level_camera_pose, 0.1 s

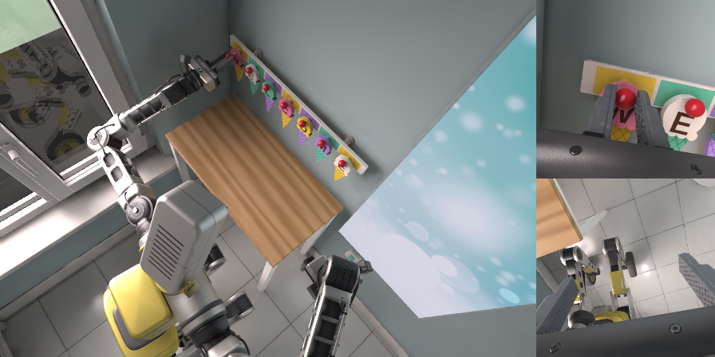R 198 891 121, 0 100 0, 54 0 -84, 110. L -65 867 846, 76 -14 64, 64 0 -76, 22. Base. Camera 1178, 7 90 43, 100 -8 0
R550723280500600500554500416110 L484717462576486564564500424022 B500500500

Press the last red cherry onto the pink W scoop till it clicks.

L484717462576487564565500424000
